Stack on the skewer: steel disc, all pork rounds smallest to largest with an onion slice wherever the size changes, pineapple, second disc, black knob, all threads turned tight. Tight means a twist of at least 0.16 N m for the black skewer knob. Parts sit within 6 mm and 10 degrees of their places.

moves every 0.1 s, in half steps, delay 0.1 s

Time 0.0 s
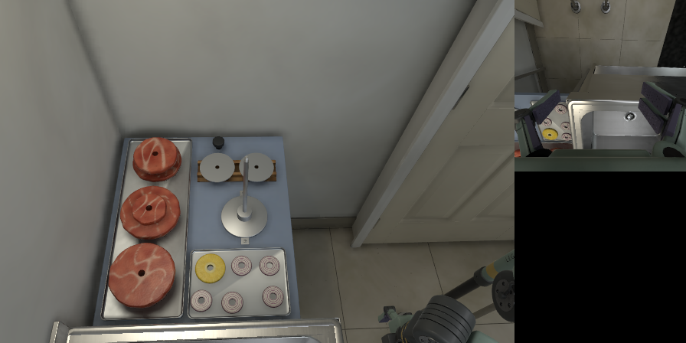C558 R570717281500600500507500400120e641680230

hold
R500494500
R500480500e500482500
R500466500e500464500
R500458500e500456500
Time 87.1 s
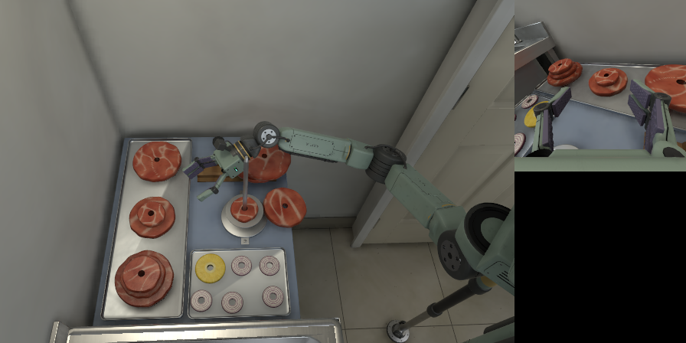C558 R457748394421540453455516588093e594740412

R435506479533484496500
R435508479533484498500
R437512477531484498500
R442520476525488499500
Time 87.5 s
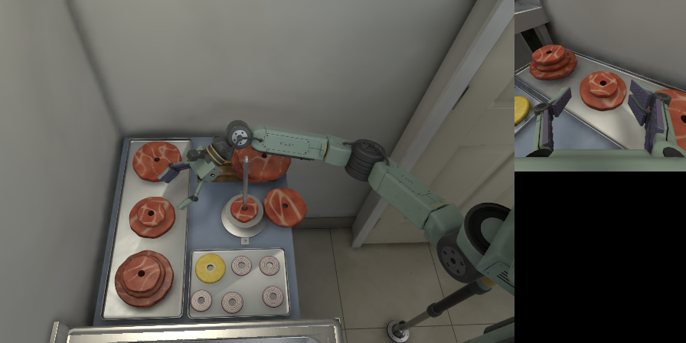C558 R443750388429553454443496582093e575730406

R451526480518492500500
R468526485510496500500
R485520493504500499500
R494512499
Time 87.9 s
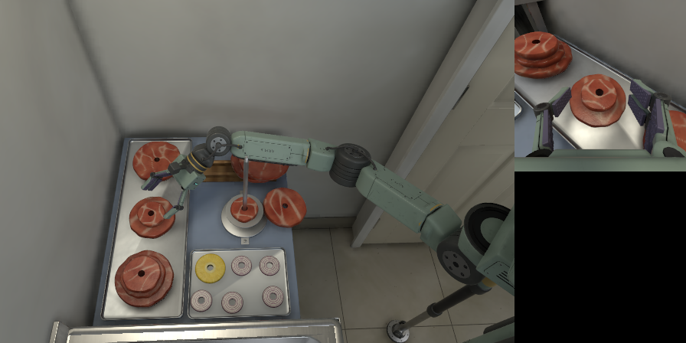C558 R435755385431557455440489579094e567728401

hold
hold
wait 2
R495508495
R490518490
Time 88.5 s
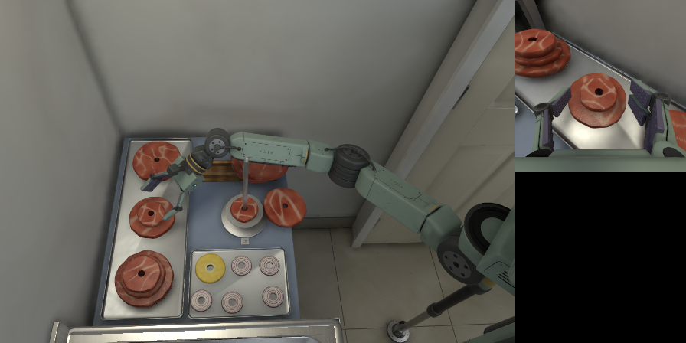C558 R435756385431557456440489579093e566728400

R484528487
R480532486
R482530486
R487522491
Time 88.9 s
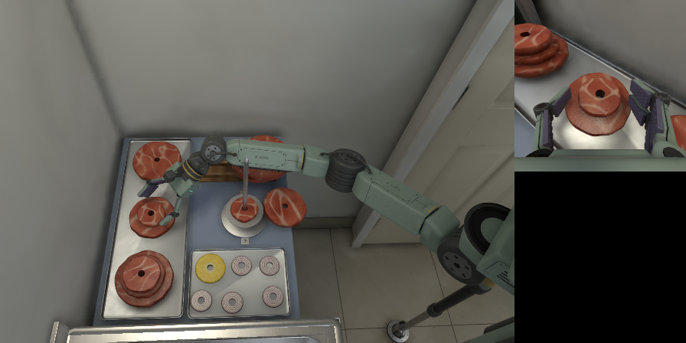C558 R431762382431557456440489579093e562730396

R493510495
hold
hold
R502500502500500500477
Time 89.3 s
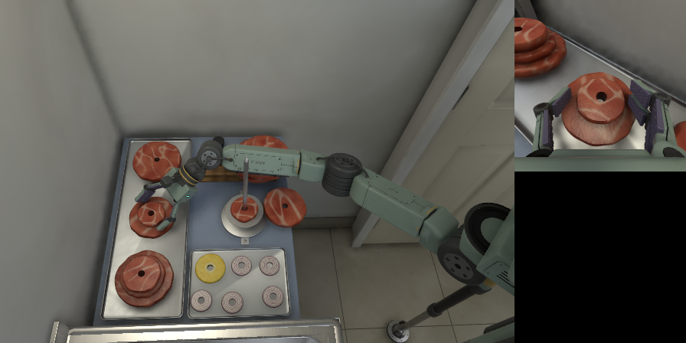C558 R430764381431557456440489579094e561731395

hold
R500500500
hold
hold
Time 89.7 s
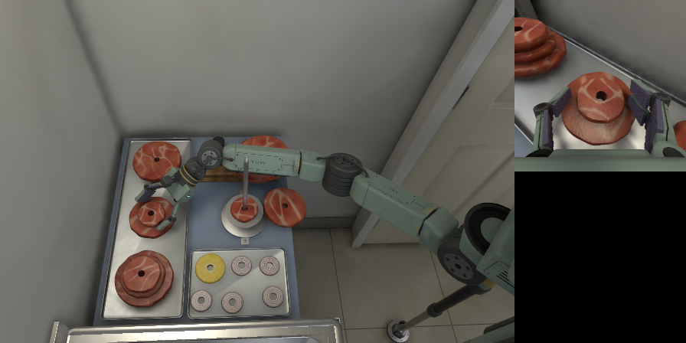C558 R430764381431557456440489579092e561731395

hold
hold
hold
hold
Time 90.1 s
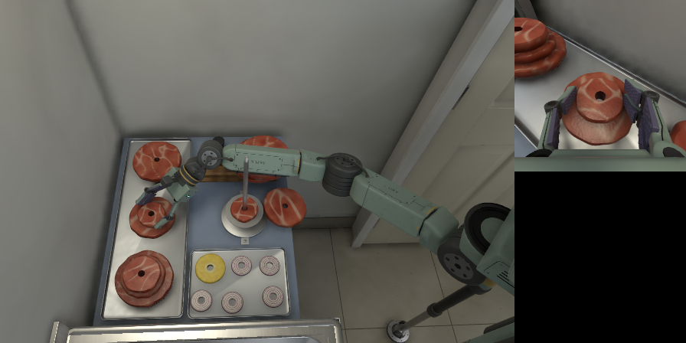C558 R430764381431557456440489579075e562731395

hold
hold
hold
R500488500
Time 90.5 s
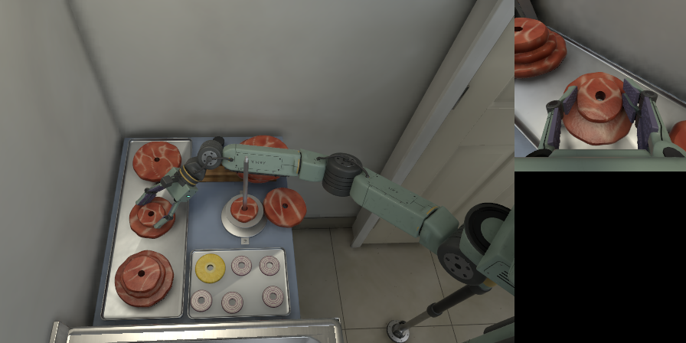C558 R430764381431557456440489579074e562731395

R500468502502500502500
R503440507503502505500
R509416514507504507500
R514402523512506513500
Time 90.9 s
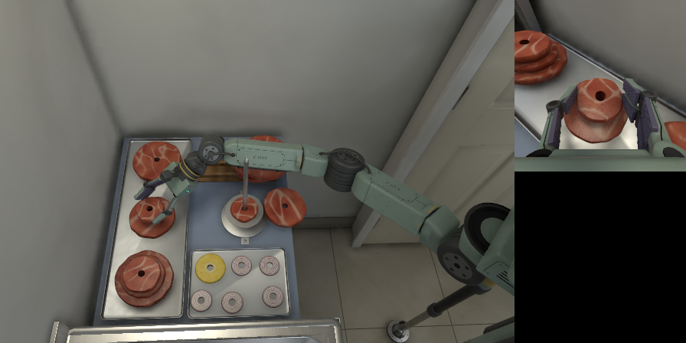C558 R431752382428556459442485580074e564726399

R519398528513508517500
R520398531515510519500
R522398531516510520500
R523396527516510522500
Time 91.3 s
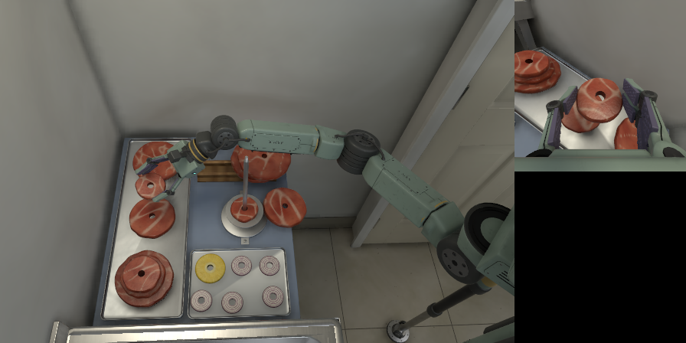C558 R435729389418550471451468581073e574716408

R524396521514510523500
R524394511513510525500
R524390503513510529500e538470522
R524398484509510528500
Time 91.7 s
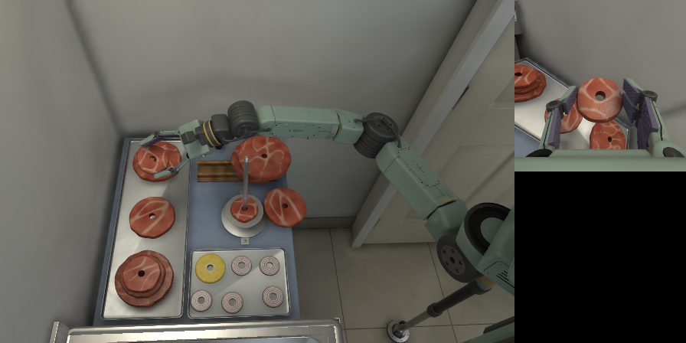C558 R441706392408536483466451580073e583708414

R527404469505512525500
R533414447500514518500
R538432432494518511500
R546452424490522500500
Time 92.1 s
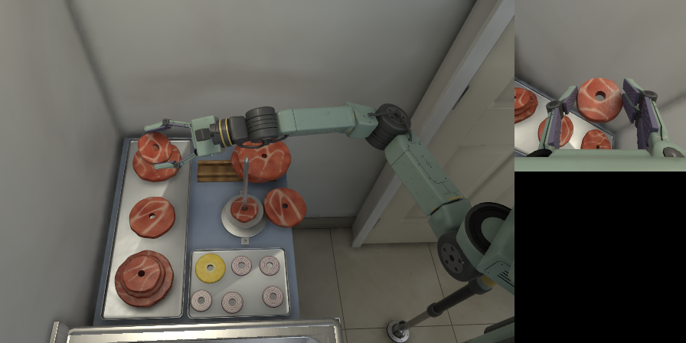C558 R447689383403523492480446582073e587704415

R556470425486526489500
R569478440482524480500
R580478457480520476500
R590470477481512472500
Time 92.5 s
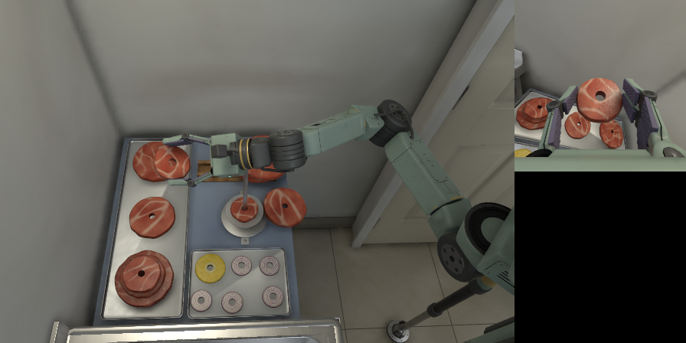C558 R463681368406534507492459591073e586696414

R595462495483504472500
R598458509483494472500
R593464523483488474500
R578480538482480476500e544518517
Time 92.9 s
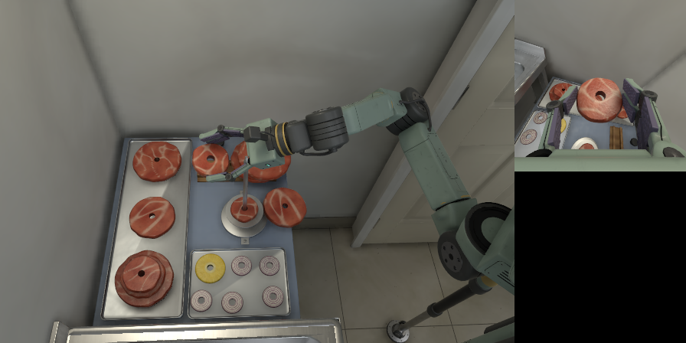C558 R484672369414551500484473595073e597688417

R560502547484472480500e535550519
R536534552484468487500
R518558551485466493500
R512564541490472498500
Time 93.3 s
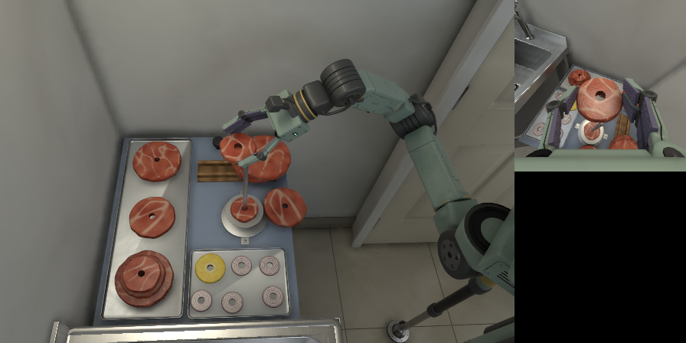C558 R493678379422558475460486591073e603703420

R516562530494480499500
R521542516496490499500
R519522506
hold
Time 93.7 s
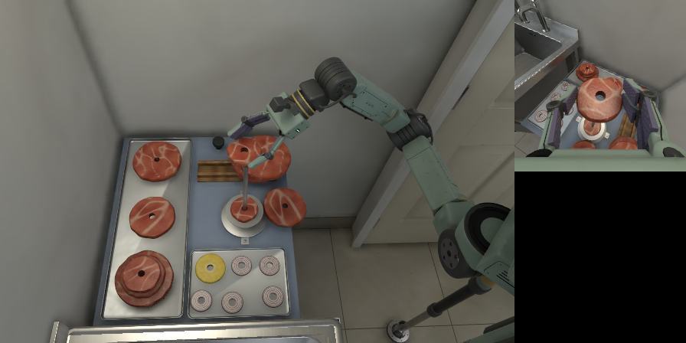C558 R497688383425557466452489587073e606713421

hold
R500500500
hold
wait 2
R500510502
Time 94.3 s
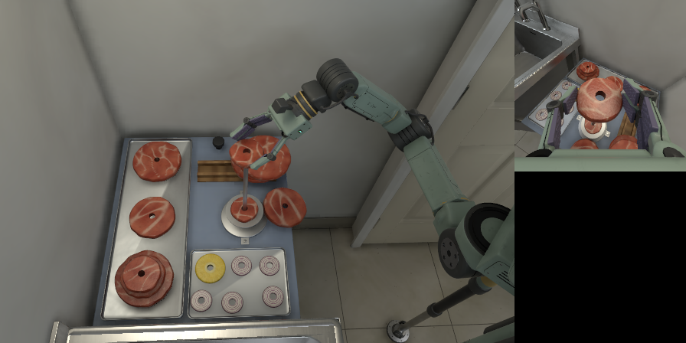C558 R497688383425557466452489587073e608714421

R501520504
R501530504
R500538500
R500546498
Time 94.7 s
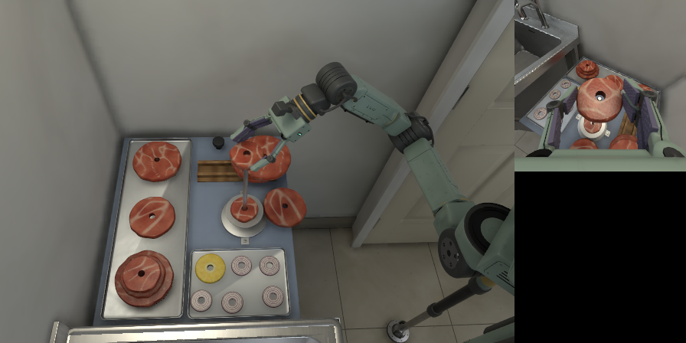C558 R497693384425557466452489587073e609719421

R500552500
R500570500
R500584502e518562489
R500596500e520572484
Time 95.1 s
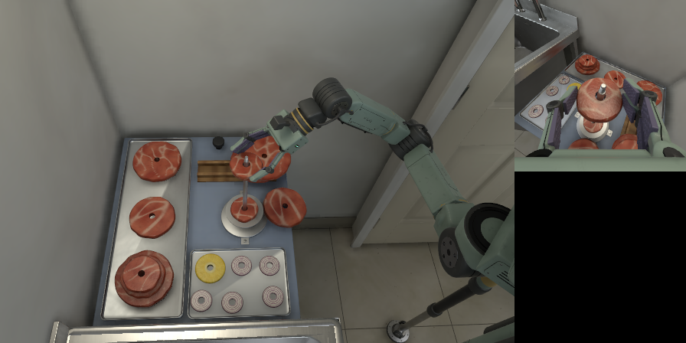C558 R497707384425557466452489587073e613730420

R500596500e520568482
R502596500e523566478
R502598500
R500600500
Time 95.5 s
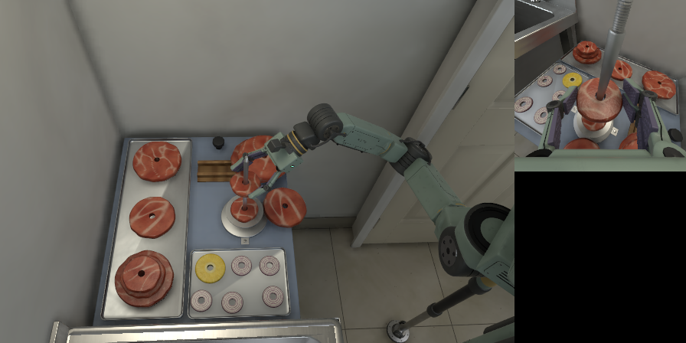C558 R497729384425557466452489587073e618746415

R500594500
R502584500
R502568500
R500548500
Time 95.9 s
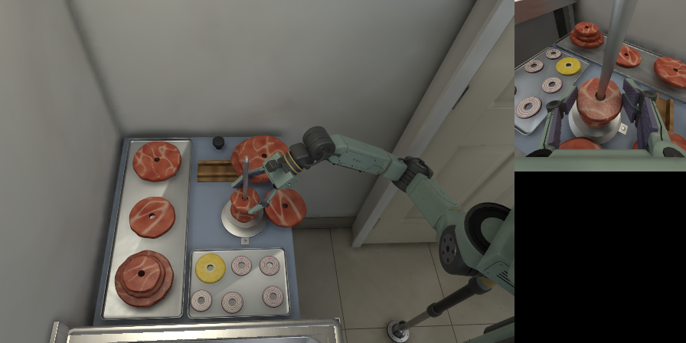C558 R497748384425557466452489587073e623757408

R500528500500500498514
R500514500
hold
hold
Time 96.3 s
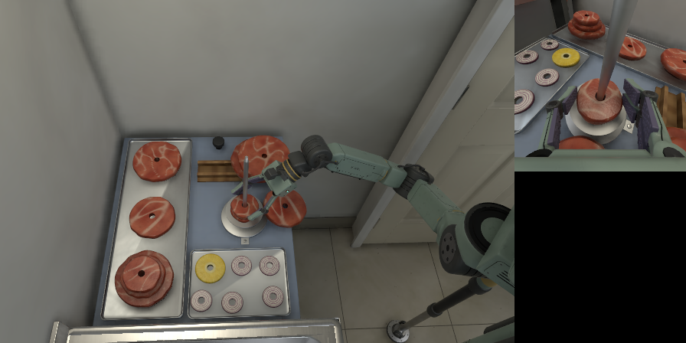C558 R497754384425557466452489587081e624759407

hold
hold
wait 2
R511496506
R526490511
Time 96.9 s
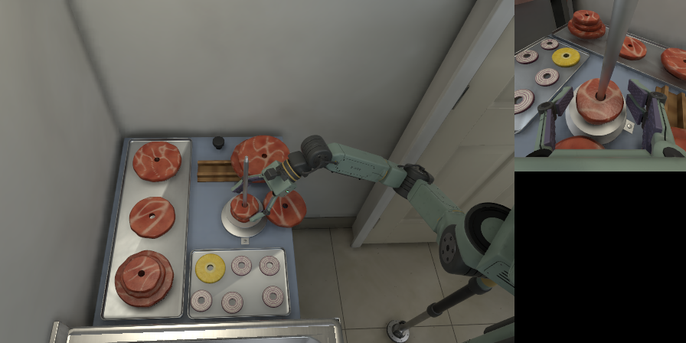C558 R498754384426558466452489587087e625759407

R547482522
R562474525
R567470501501502496500
R558470467500506490479
